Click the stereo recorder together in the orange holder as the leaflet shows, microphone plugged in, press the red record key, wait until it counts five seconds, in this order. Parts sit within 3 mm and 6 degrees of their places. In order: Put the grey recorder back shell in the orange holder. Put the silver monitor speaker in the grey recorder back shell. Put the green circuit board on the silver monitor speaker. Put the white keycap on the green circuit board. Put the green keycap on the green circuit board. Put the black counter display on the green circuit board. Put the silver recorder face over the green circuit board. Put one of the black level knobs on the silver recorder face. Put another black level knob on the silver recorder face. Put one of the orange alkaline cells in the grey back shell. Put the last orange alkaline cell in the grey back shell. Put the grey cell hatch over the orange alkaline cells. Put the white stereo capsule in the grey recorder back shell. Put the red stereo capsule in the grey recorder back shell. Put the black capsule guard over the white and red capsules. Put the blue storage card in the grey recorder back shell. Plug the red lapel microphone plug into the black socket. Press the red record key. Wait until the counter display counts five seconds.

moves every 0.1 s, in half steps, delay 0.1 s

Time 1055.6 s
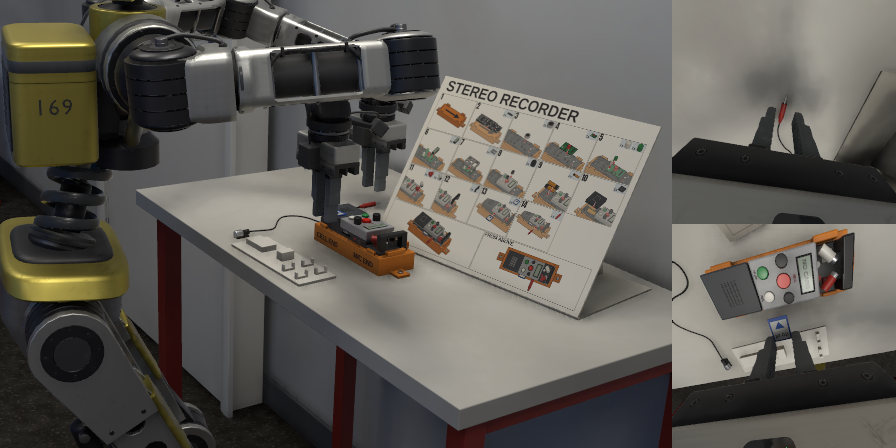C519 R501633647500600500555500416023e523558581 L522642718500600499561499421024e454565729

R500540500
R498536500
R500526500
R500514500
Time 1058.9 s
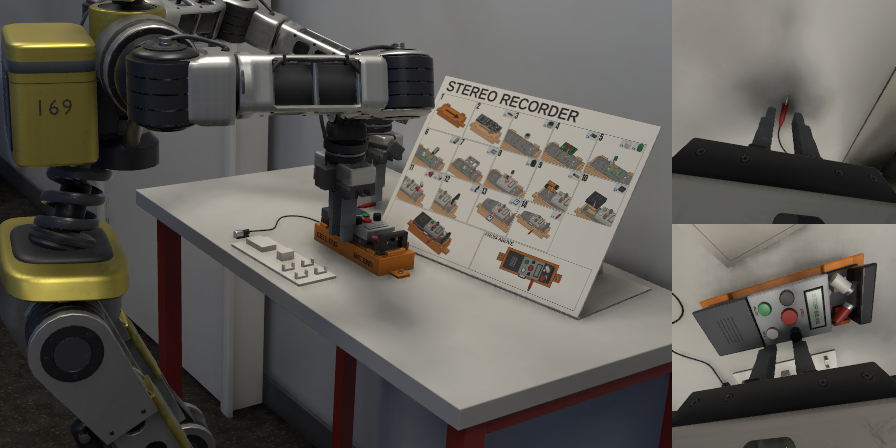C519 R507642651499600501553501415023e523565584 L521648716500600500561500421024e455568729

L500518500
hold
hold
R500500500500500500510 L500502500500500500476
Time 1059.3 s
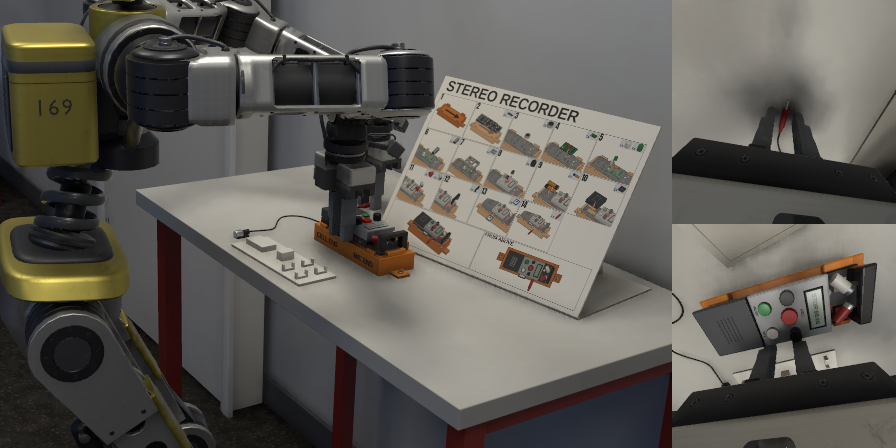C519 R507642651499600501553501415023e523565584 L521650716500600500561500421024e455569729

R500500500500500500508
hold
hold
R498498500 L498496500
R493496496 L498484500
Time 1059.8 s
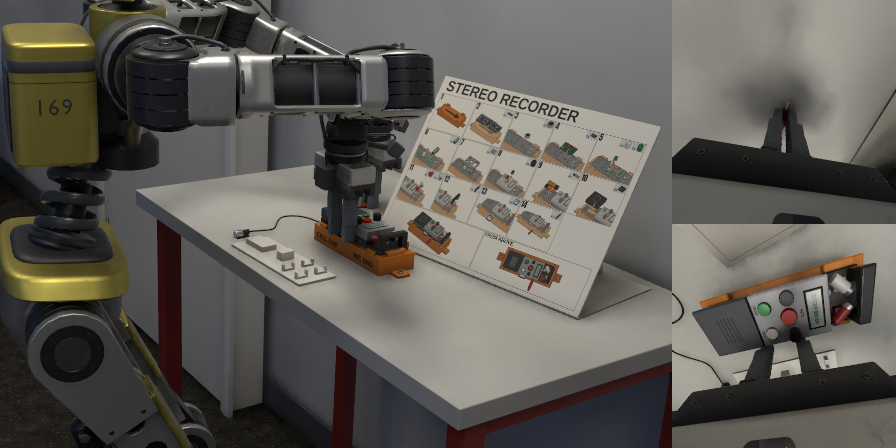C519 R507642651499600501553501415031e523565583 L521650716500600500561500421007e455569729

R491488494 L498466500
R496478497 L493450495500502500500
R500472500 L471452480
R500472500 L442468462
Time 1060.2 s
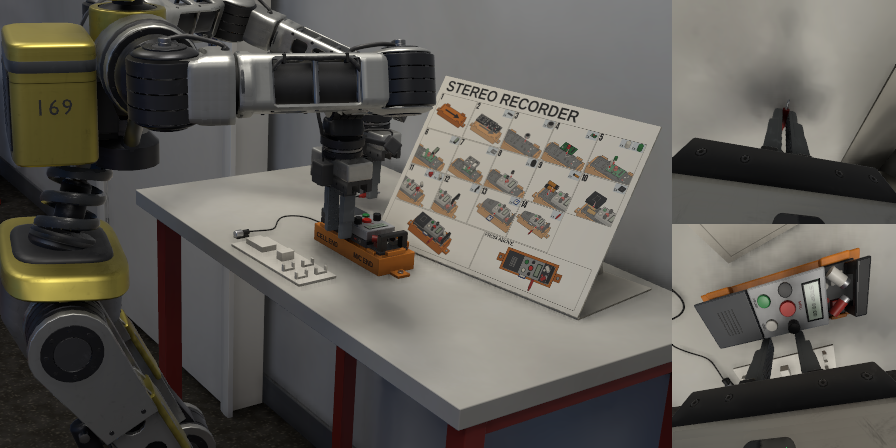C519 R506639650499600501553501415031e523563583 L520644716500600500561500421007e453566730

R498472500 L422484452500502500500
R500472500 L415494447
R502472490 L413500444e454490517
R508472471 L413502444500502502500
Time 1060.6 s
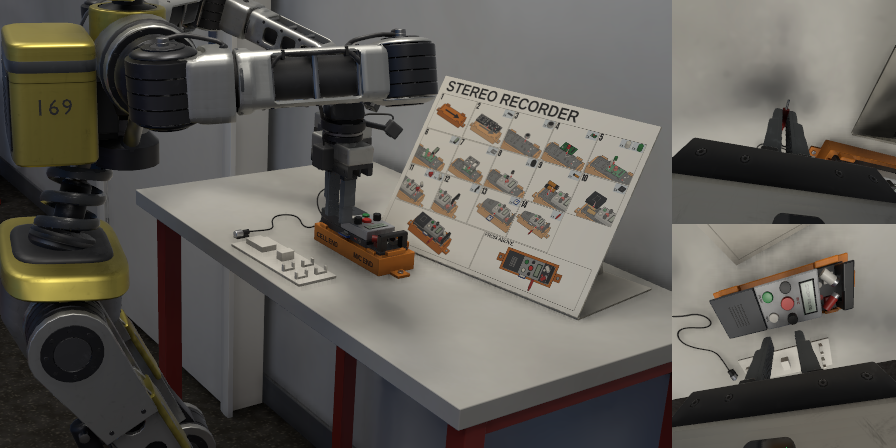C519 R506633650499600501553501415031e523560582 L504639706501600501560500420007e442562736

R515476444500500500540e511478443 L415500443
R520488416500500500540e512482419 L416500439500502502500
R526498399498500500540e509488402 L426502430
R527502395498500500539e502494396 L442502421500502500500
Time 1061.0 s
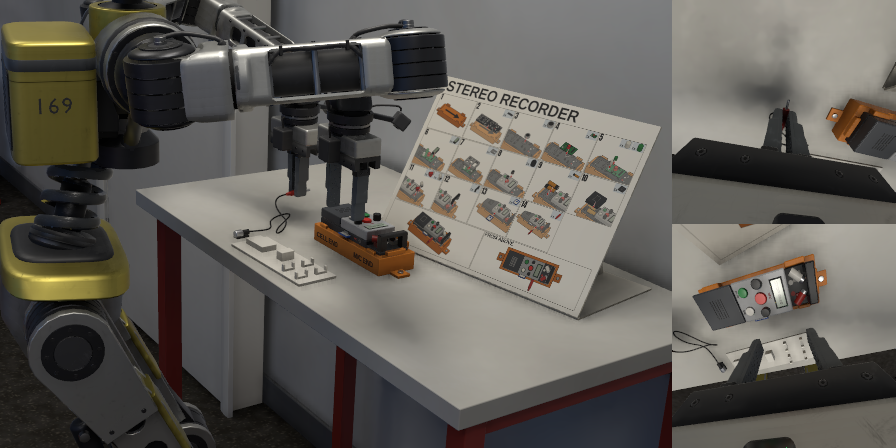C519 R509628639500600501553501415071e525556570 L485639693500600501559500419007e434561738

R526502397e493492391 L469500410
R527502395 L498500404500502500500
R526502399 L525496405
R525502403498502500500 L542494408498502502500
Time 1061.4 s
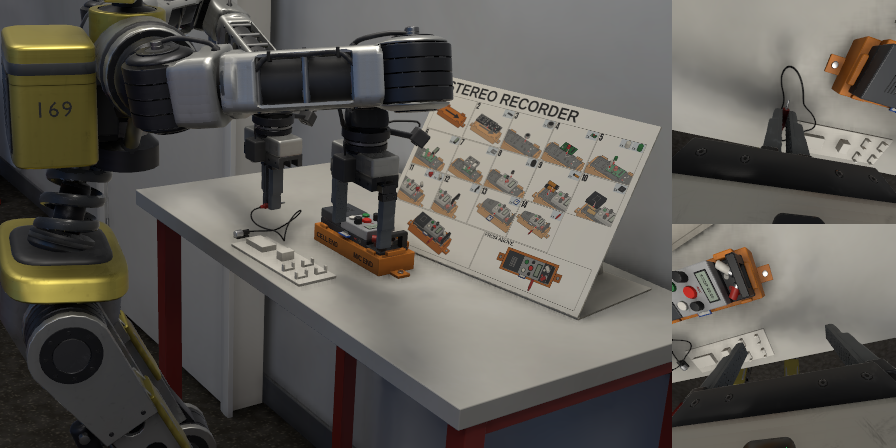C519 R515628615500600501553501415110e524555546 L478639674501600501558501418007e445563734

R523500415 L553488415e592496436
R518500430 L562480421498502500500e580486436
R512500449 L569474428e568490436
R508502467 L572468437500502500500e557490438
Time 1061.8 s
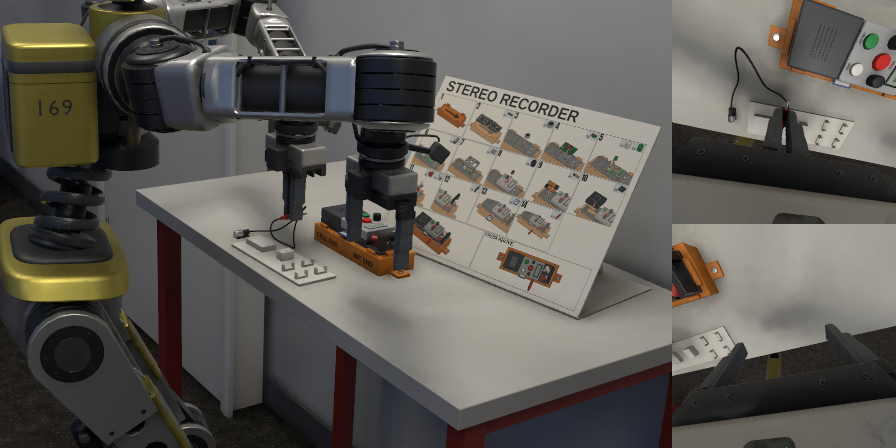C519 R519629597500600501552501415110e517555526 L489636655500600500557501418007e466562720

R506500481 L570476442500504500500
L565496450
L546520462
L524542482498502498500
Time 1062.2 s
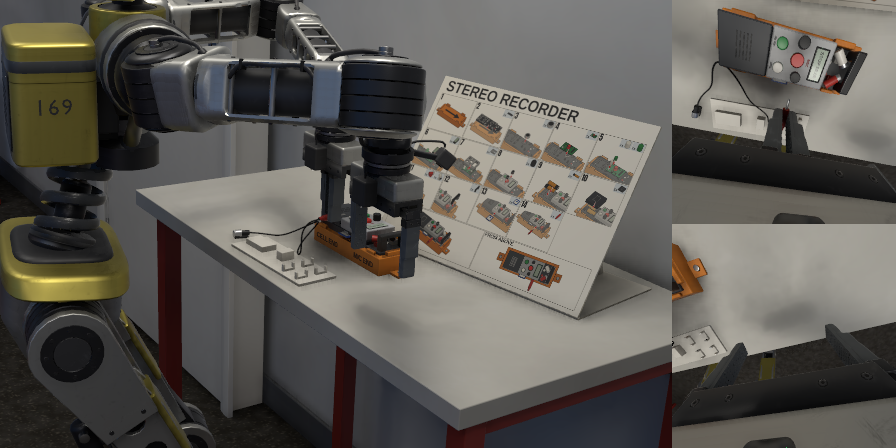C519 R520629592500600500552500415110e514556522 L506633641499600501555501417007e479563704

L507548497
L500536502
L500520502
L500508500
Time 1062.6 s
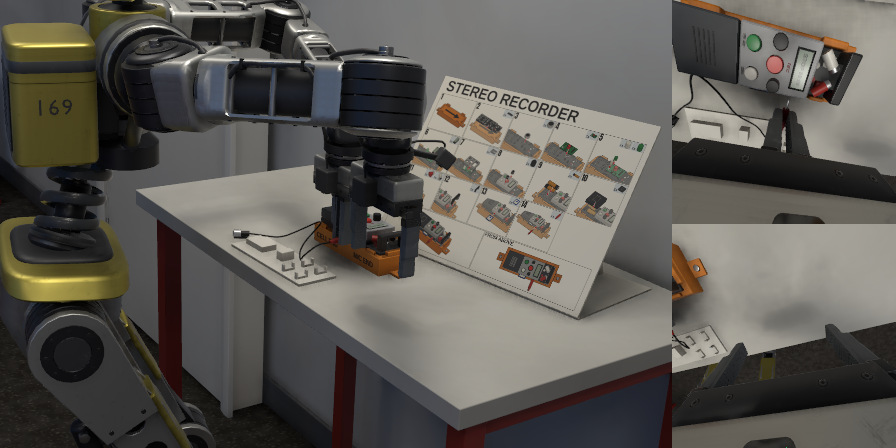C519 R520629592500600500552500415110e514556522 L507641640500600500555500416007e479567703

hold
hold
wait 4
L502500500
L504502503
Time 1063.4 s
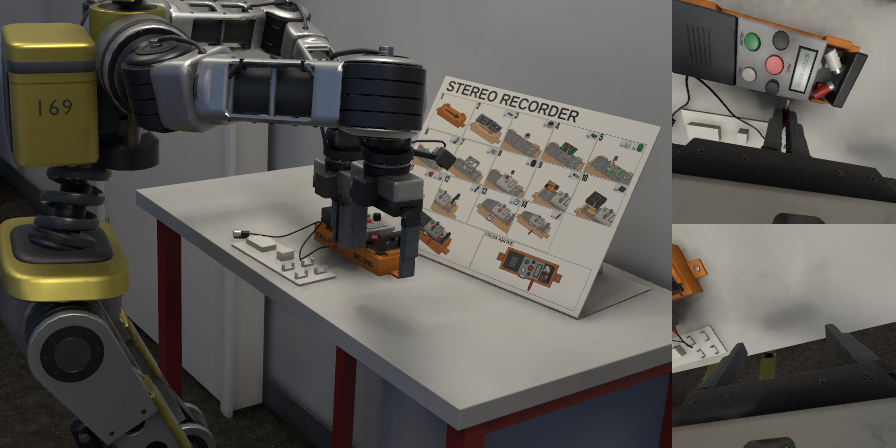C519 R520629592500600500552500415110e514556522 L507642640500600500555500416007e479567703

L506502503500498502500
L507502505
L509500506
L509500506
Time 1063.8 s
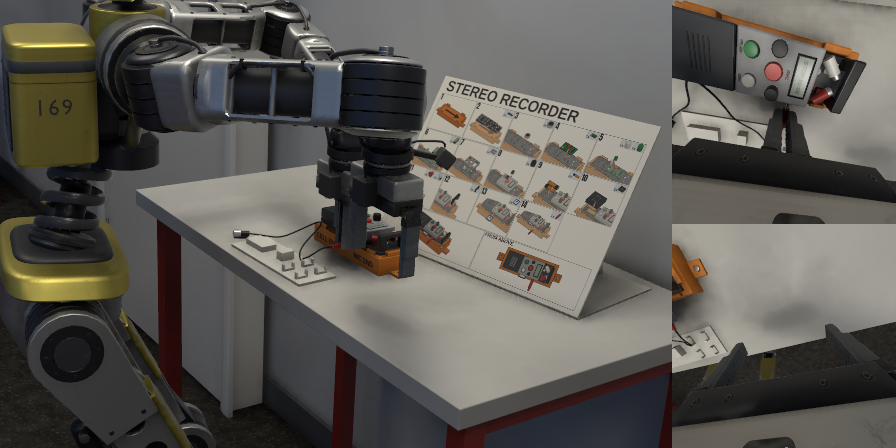C519 R521629592500600500552500415110e514556522 L509642641499600500555500417007e479568703

L509500506
L511500506
L513500509
L513500509
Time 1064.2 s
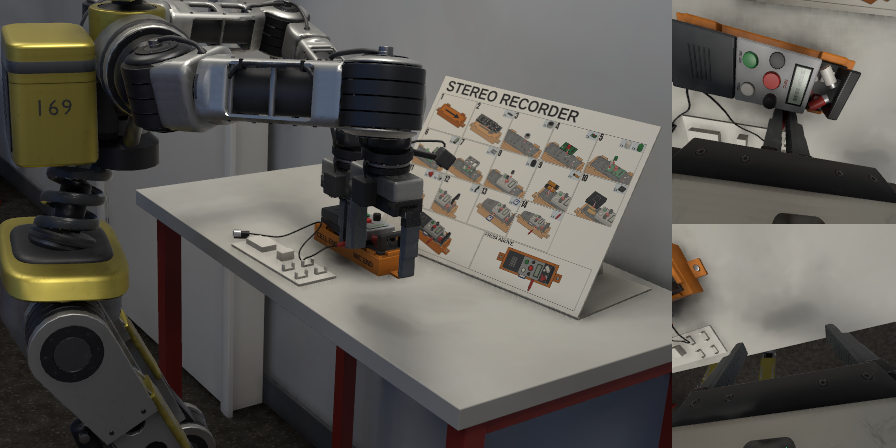C519 R520629592500600500552500415110e514556522 L511642642499600500555501417007e479568703

L513500509
L516500511
L516500511
hold
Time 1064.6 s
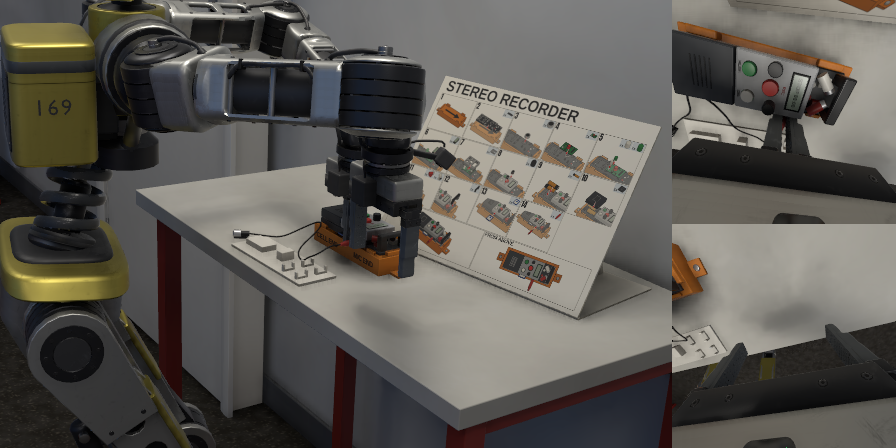C519 R520629592500600500552500415110e514556522 L512642643498600499555500417007e479568704

L507500505
L504500503
L502500500
hold
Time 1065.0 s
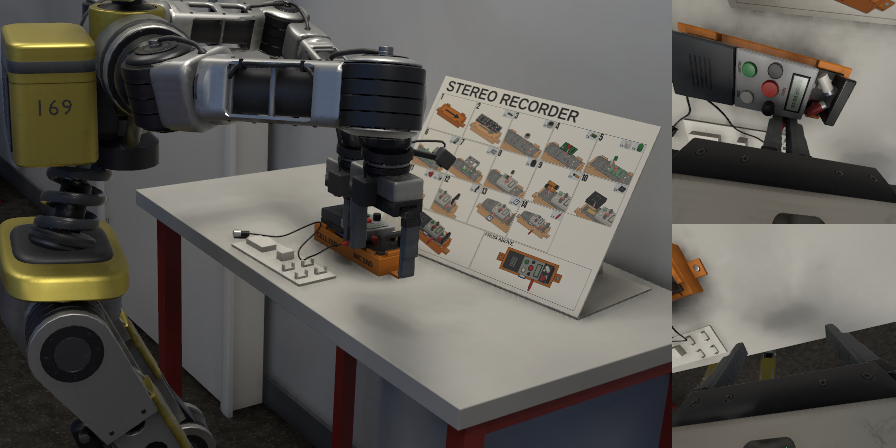C519 R520629592500600500552500415110e514556522 L512642643499600500555500417007e479568704

hold
hold
L502500500500500498511
hold
hold
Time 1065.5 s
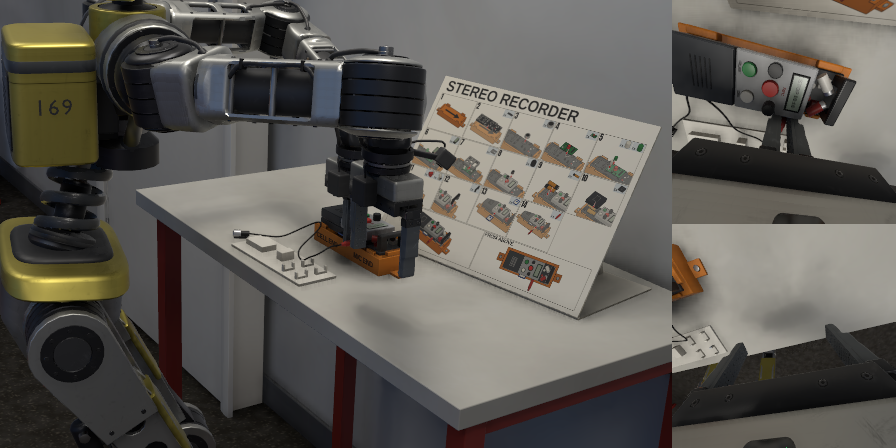C519 R520629592500600500552500415110e514556522 L512642643499600500555500417018e479568704

hold
L498498500
L494494497
L494488497
L496480497
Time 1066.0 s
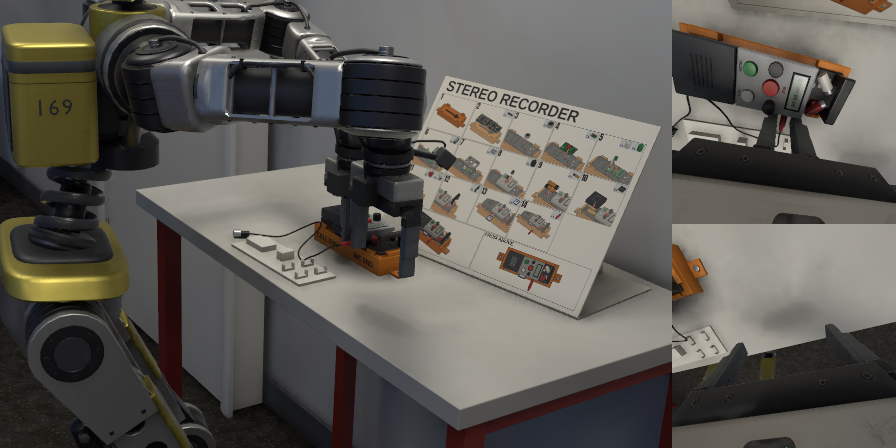C519 R521629592500600500552500415110e514556522 L511641642500600500555500417018e479567704

L498474500
L500472500
L500472500
L500472500
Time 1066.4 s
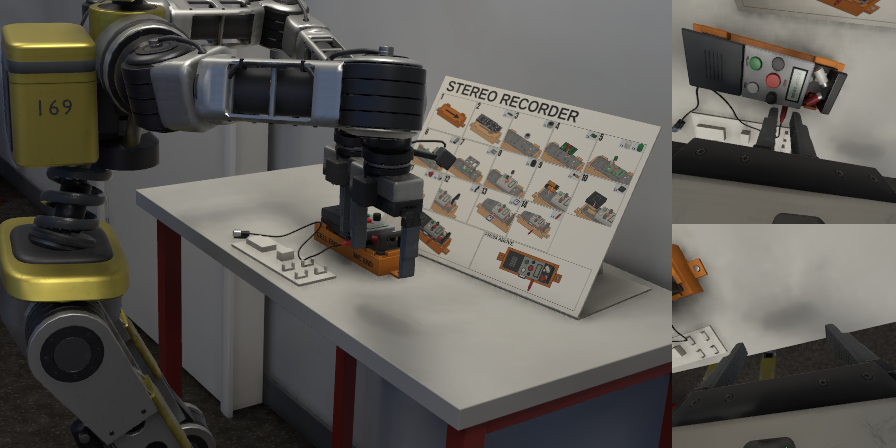C519 R520629592500600500552500415110e514556522 L511635642500600500555500417018e478564704

L504472509504500503500
L512470523511500506500
L519478536517500509482
L528490546516500511500
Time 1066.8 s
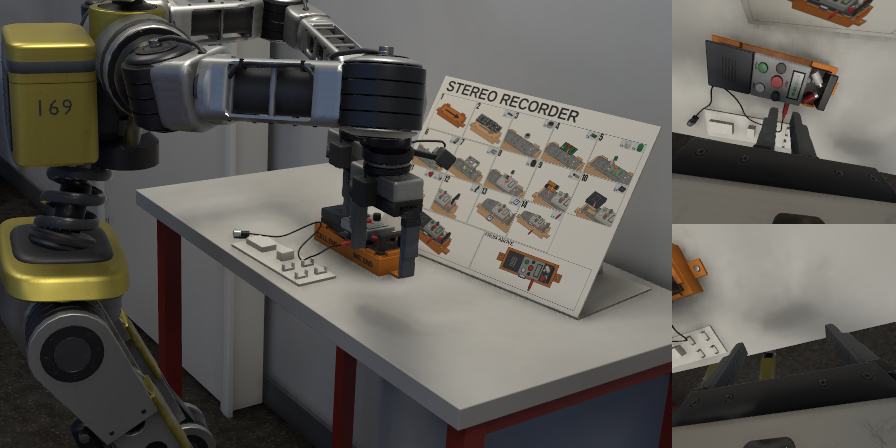C519 R520629592500600500552500415110e514556522 L513629646497600505555506417015e479560703

L524504541513500509500
L515512527509500506500
L506510513507500504500
hold
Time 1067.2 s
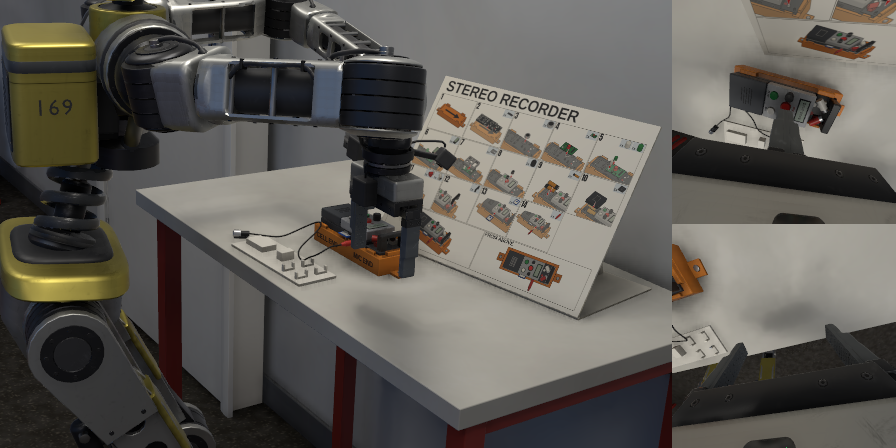C519 R521629592500600500552500415110e514556522 L517630653491599513555516418000e480560702

L500502500
hold
hold
hold
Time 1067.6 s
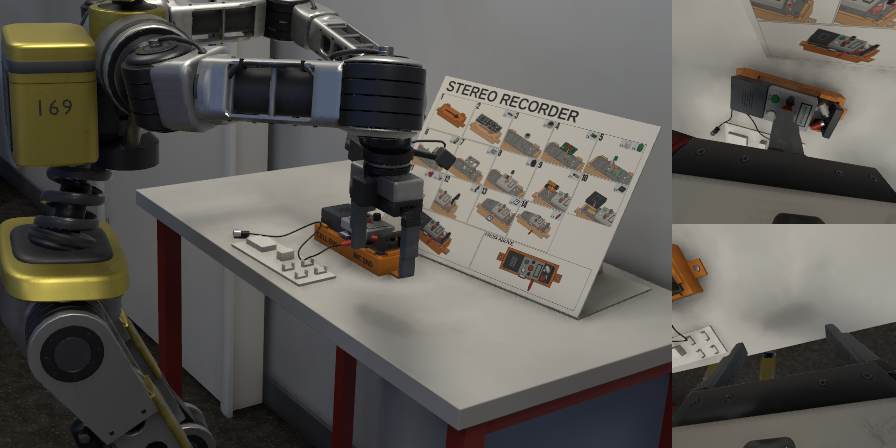C519 R520629592500600500552500415110e514556522 L517630653491598515555518418000e480560701

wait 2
L500502498
L500504498498500502500
L500510498
L502514500
L500512500
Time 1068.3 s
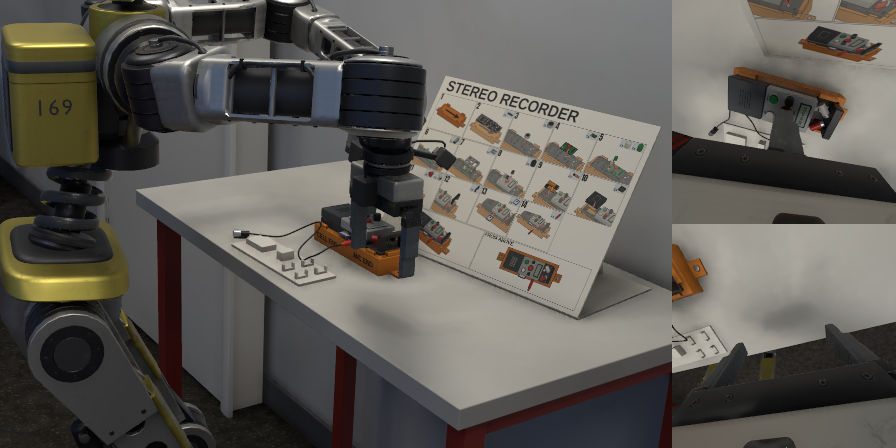C519 R520629592500600500552500415110e514556522 L517632653490599514554517418000e480561701

L500510500
L500508500
L500508500
L500508500
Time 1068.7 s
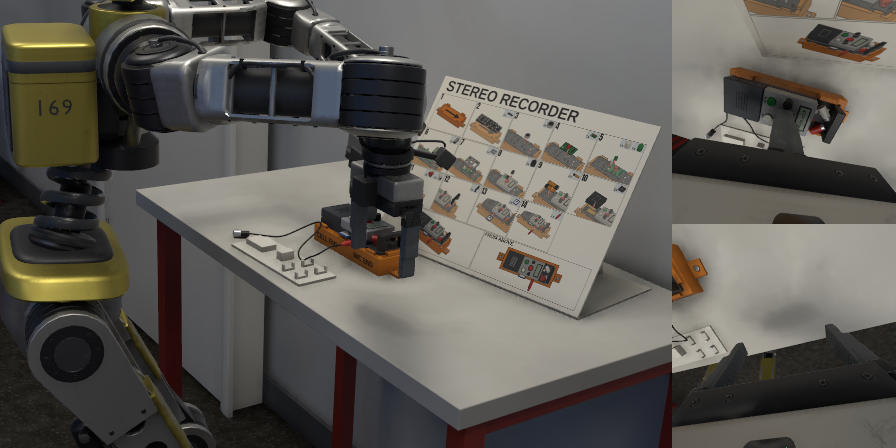C519 R520629592500600500552500415110e514556522 L517634653490599514554517418000e480563701

L500508500
L500506500
hold
L500498500
L500490500
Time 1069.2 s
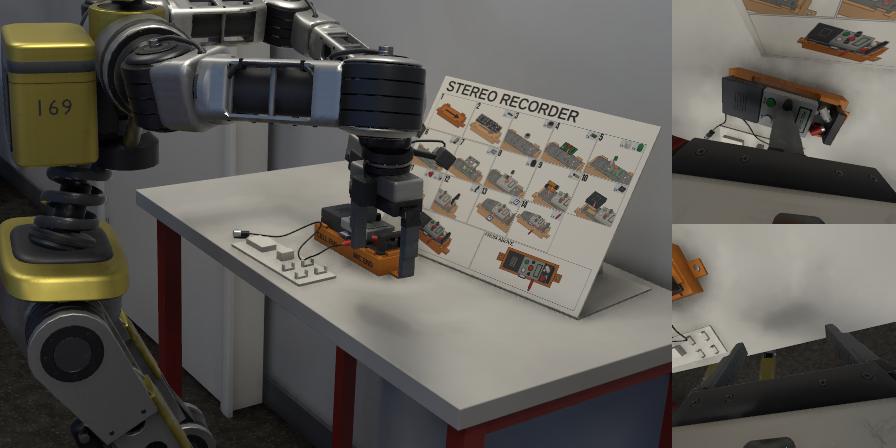C519 R520629592500600500552500415110e514556522 L517635653490598514554517418000e481563701

L500480500
L500476500
L500484500
L500494500
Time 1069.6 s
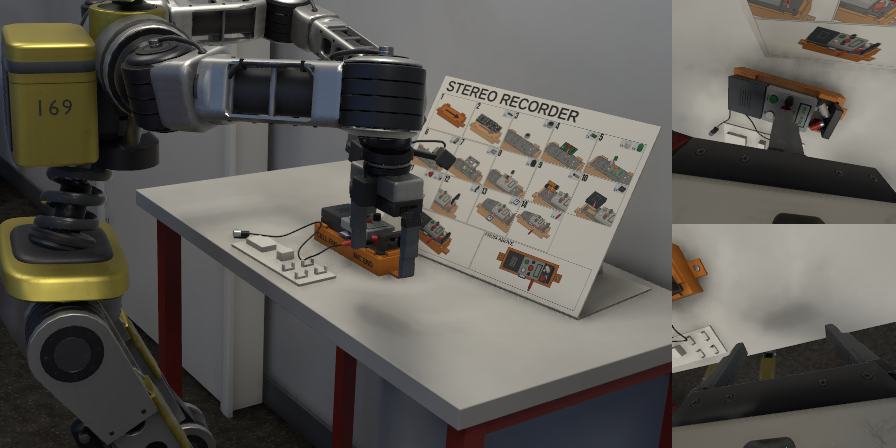C519 R520629592500600500552500415110e514556522 L517631653490598514554517418000e480561701

hold
hold
L491490506500500498540
L479480514498500498540
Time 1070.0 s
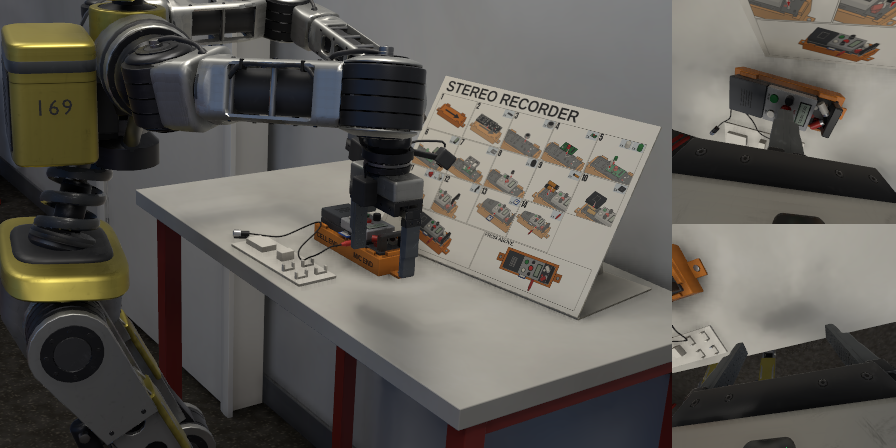C519 R521629592500600500552500415110e514556522 L517630653491599514555517418004e480560702

R500500500 L458476526494500497540e468478549
L435476540493500496540e450474568
L421476550493500496540e436482577
L416476553493500496537e423488581
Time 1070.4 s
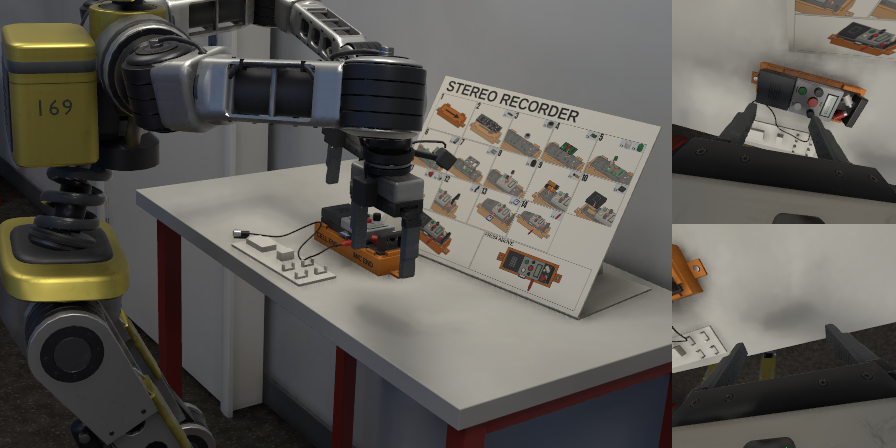C519 R521629592500600500552500415110e514556522 L506625660493599510555512417083e473556712

L416476553493500495500
L416476553493500496500
L419476551493500496500
L425478549494500497500
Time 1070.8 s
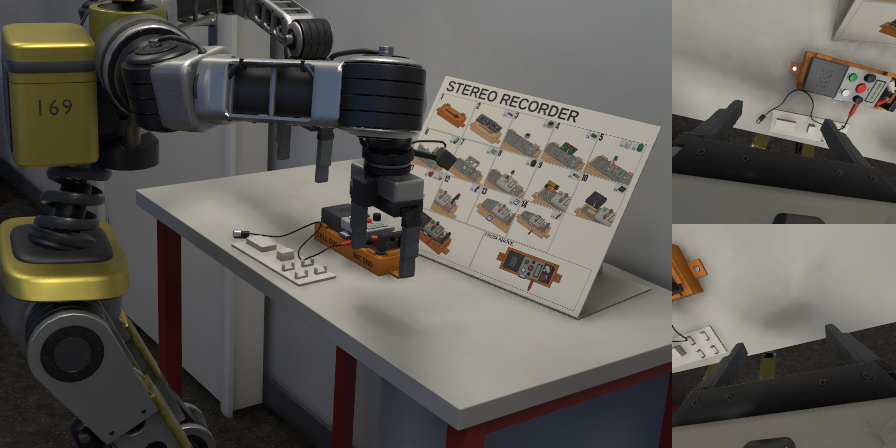C519 R521629592500600500552500415110e514556522 L488620672497600504555505417110e454554728

L437482541496500499500
L451486531496500499500
L467490522
L479494514498500500500
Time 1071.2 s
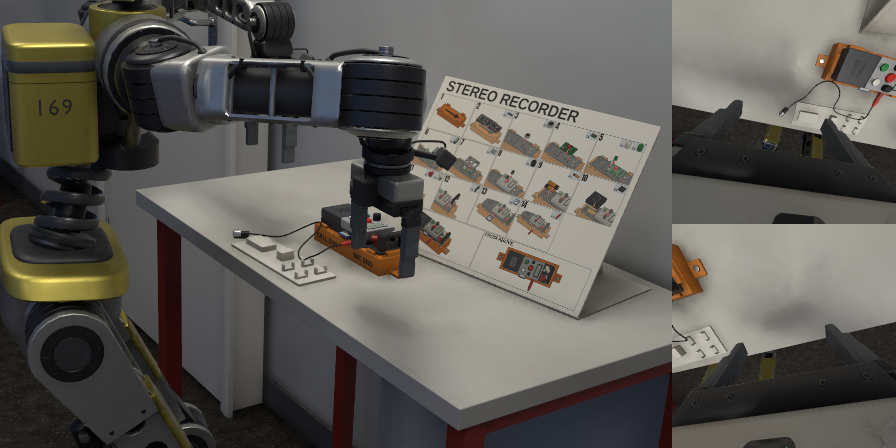C519 R521629592500600500552500415110e514556522 L475616680500600500555500417110e435555737

L491498506
L498500502
hold
hold
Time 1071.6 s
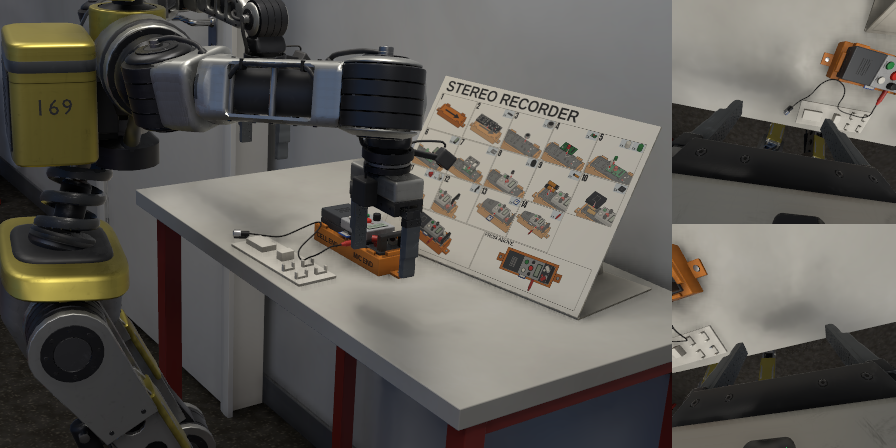C519 R521629592500600500552500415110e514556522 L473615681500600500555500417110e430556739

hold
hold
hold
hold
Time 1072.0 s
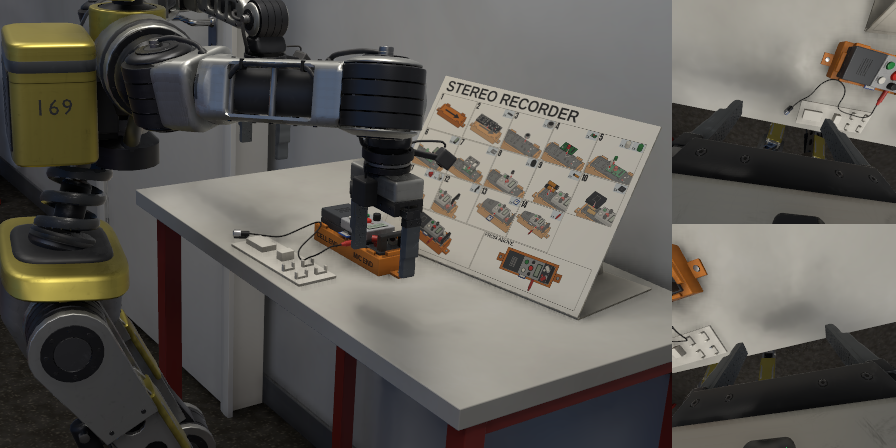C519 R521629592500600500552500415110e514556522 L473615681500600500555500417110e430556739

hold
hold
hold
hold
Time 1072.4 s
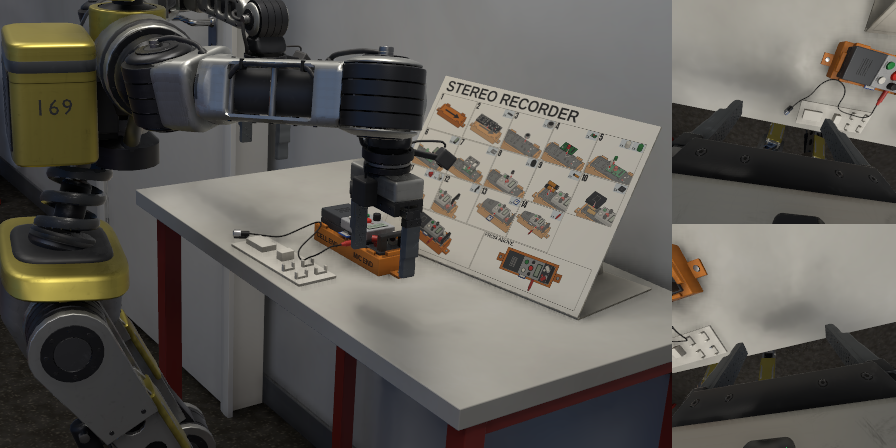C519 R521629592500600500552500415110e514556522 L473615681500600500555500417110e430556739

hold
hold
hold
hold
